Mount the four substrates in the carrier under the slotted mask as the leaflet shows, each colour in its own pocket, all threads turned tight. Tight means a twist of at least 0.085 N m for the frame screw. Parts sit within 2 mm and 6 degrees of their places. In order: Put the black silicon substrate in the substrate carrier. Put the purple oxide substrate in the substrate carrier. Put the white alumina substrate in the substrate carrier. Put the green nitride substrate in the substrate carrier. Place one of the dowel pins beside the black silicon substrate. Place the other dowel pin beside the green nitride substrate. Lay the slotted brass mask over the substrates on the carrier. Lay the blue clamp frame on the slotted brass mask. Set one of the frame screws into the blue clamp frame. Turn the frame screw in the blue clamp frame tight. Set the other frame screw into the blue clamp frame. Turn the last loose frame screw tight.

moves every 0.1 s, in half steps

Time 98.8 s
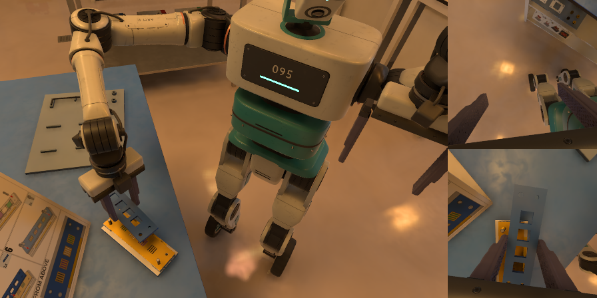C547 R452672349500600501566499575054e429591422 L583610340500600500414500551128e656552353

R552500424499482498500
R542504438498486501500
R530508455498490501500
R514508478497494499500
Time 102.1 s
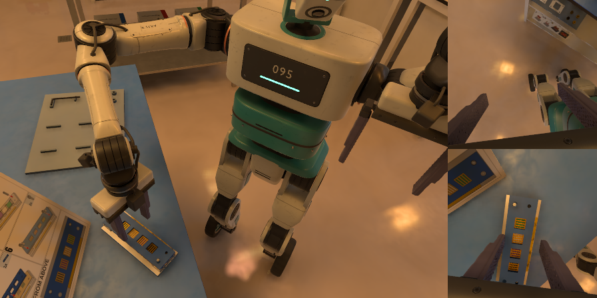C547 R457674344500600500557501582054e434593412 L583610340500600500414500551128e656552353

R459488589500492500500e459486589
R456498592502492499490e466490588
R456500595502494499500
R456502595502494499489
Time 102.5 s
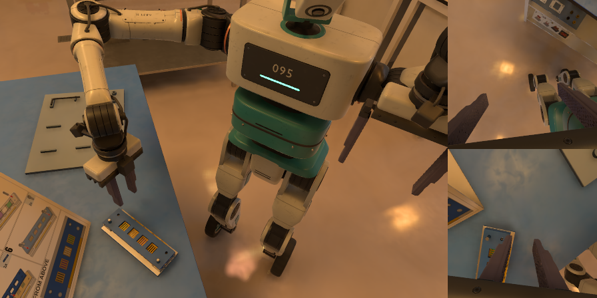C547 R447673365500600499553501585029e426591433 L583611340500600500414500551128e656552353

R455500594502492499500
R455500594503492501492
R456500595503494501500
R456500595502494499500
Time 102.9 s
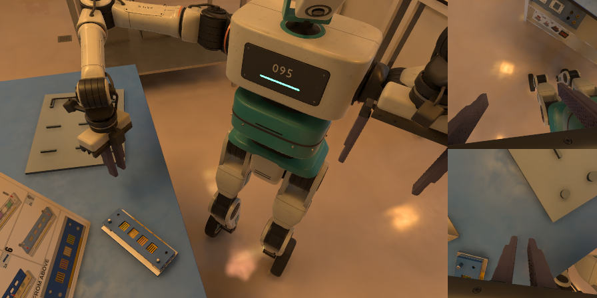C547 R437673386500600499548500588020e424593456 L583610340500600500414500551128e656552353

R455500594500492500500
R455500594501492502500
R455500594503494501500
R456500592503494501500
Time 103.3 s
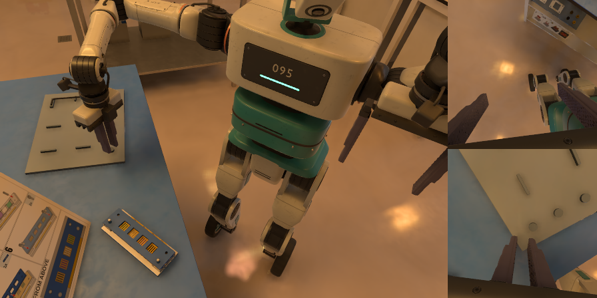C547 R427673406500600499543501590020e429597479 L583610340500600500414500551128e656552353

R456502592503492501500
R456502595502492499500
R455500594500494500500e551522572
R455500594501494502500e550526563
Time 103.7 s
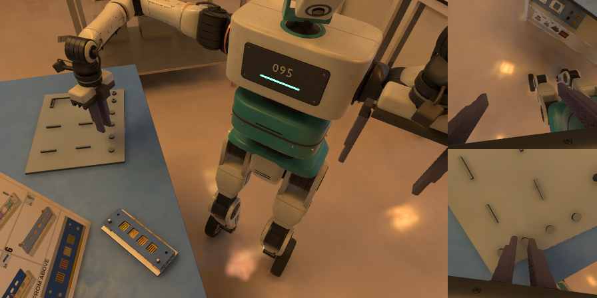C547 R418673427500600499538501593020e440601497 L583610340500600500414500551128e656552353

R455500594501492502500
R456500595503492501500
R455500594503494501500
R455502594500494500500
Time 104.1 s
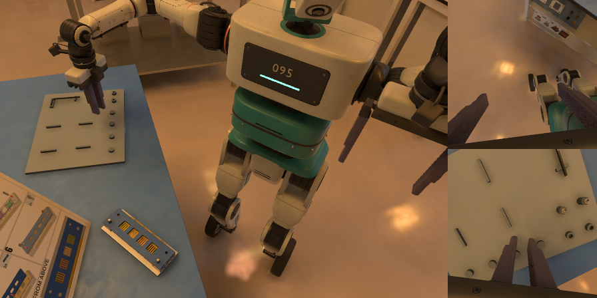C547 R408673448500600499533500595020e450605508 L583610340500600500414500551128e656552353

R456502592500492500500e536508529
R460500587503492501500e529508521
R467504569e518508512
R475508548501496502500
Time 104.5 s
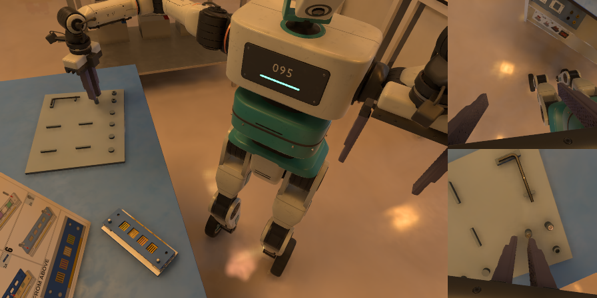C547 R400674465501600499528500596020e457606513 L583610340500600500414500551128e656552353

R486508526
R496508508
hold
hold
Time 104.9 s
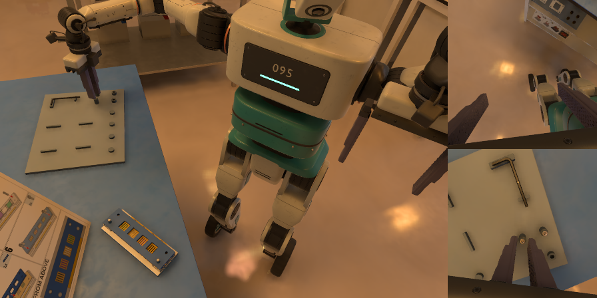C547 R399675467500600500527500596020e458606514 L583610340500600500414500551128e656552353

hold
R500506500
R500514500
R500514500
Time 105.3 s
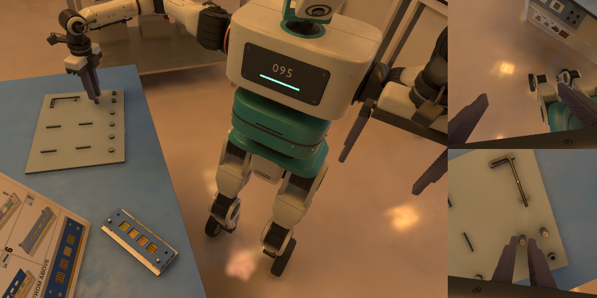C547 R399677467500600500527500596020e458606514 L583610340500600500414500551128e656552353

R500510500
R500508500
R500506500
R500504500
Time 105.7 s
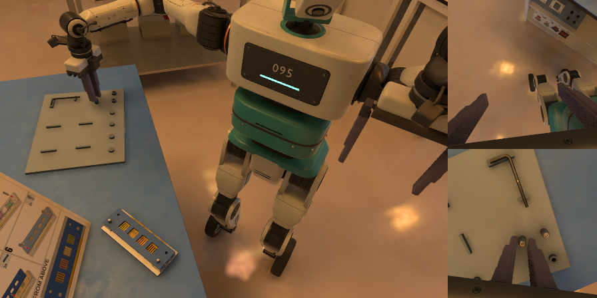C547 R399678467500600500527500596020e457606514 L583610340500600500414500551128e656552353

hold
hold
R500500500500500500480
hold
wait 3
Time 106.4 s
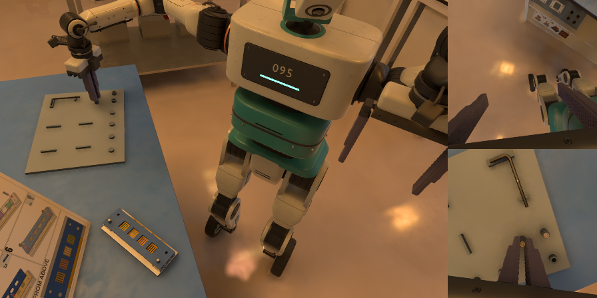C547 R399679467500600500527500596009e458606514 L583610340500600500414500551128e656552353

hold
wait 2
R500476500
R504454492500498500500
R523454463502486499500e491500494
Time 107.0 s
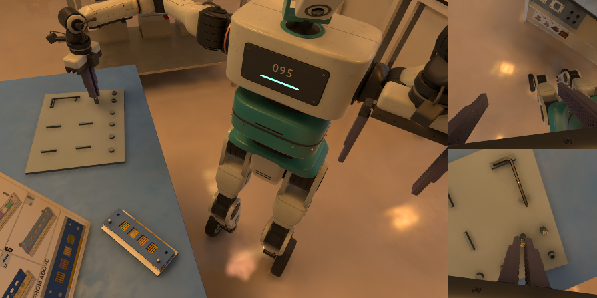C547 R399674467500600500527500596009e458606514 L583610340500600500414500551128e656552353

R540464431502472499500e481500486
R548480414500466500500e476496482
R552494406500464500500e469494475
R556500404499462498500e461492468
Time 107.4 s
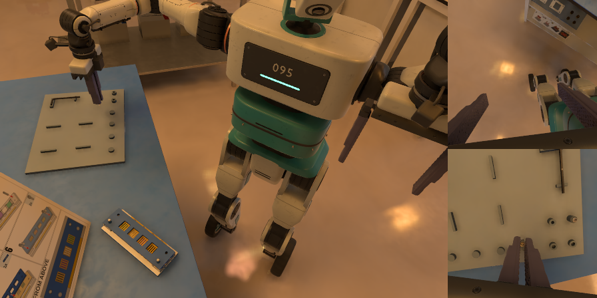C547 R409669449499600501503499600009e452605510 L583610340500600500414500551128e656551353

R556500404499462498500e456486464
R556500404499462498500e451488453
R554500405499462498500
R553500404497464499500
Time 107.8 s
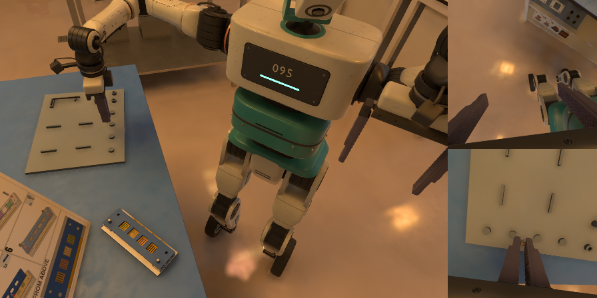C547 R421668428499600501473499596009e441602500 L583610340500600500414500551128e656552353

R556500404499464498500
R554500405499462498500
R554500405497462499500
R554500405497462499500
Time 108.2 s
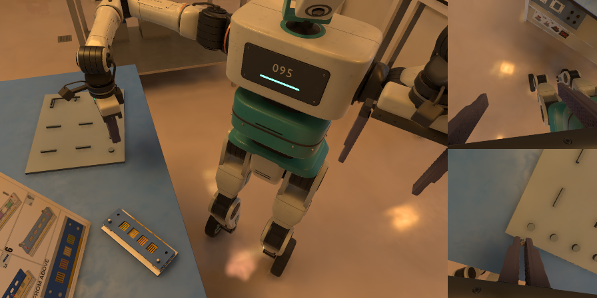C547 R433669407500600501447499585009e430597481 L583610340500600500414500551128e656552353

R554500405500462500500
R553498404500464500500e474476390
R554500405497464499500
R554498405497462499500
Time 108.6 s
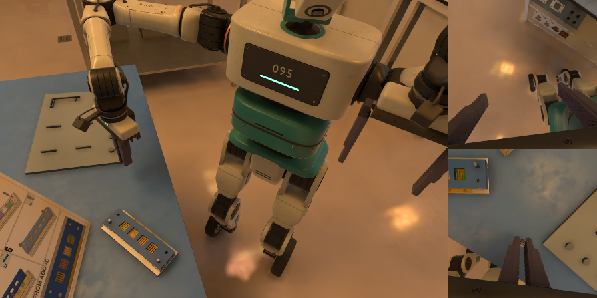C547 R445669386499600501425499566009e424592457 L583610340500600500414500551128e656552353

R554500405499462498500
R556500404499462498500
R556500404498462501500
R554500405498462501500e527492397
